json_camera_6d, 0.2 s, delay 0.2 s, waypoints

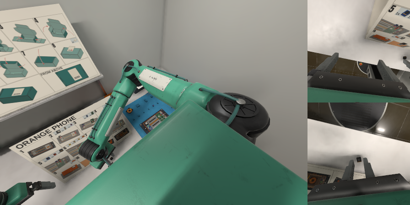R -246 314 579, 0 60 80, -46 71 -53, 26. L -456 368 389, 0 60 80, 73 -54 41, 110. Base. Head -42 53. Camera 687, 0 -60 -80
{"right": {"position": [-0.246, 0.314, 0.579], "rotation": [0.888, 0.368, -0.276, -0.460, 0.712, -0.530], "gripper": 0.026}, "left": {"position": [-0.456, 0.368, 0.389], "rotation": [-0.679, -0.590, 0.437, 0.734, -0.544, 0.406], "gripper": 0.110}, "base": [0.000, 0.000, 0.000], "head": [-0.729, 0.930]}

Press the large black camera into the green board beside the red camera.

{"right": {"position": [-0.247, 0.327, 0.596], "rotation": [0.888, 0.369, -0.275, -0.460, 0.712, -0.530], "gripper": 0.026}, "left": {"position": [-0.455, 0.368, 0.390], "rotation": [-0.679, -0.592, 0.435, 0.734, -0.545, 0.405], "gripper": 0.110}, "base": [0.000, 0.000, 0.000], "head": [-0.725, 0.930]}
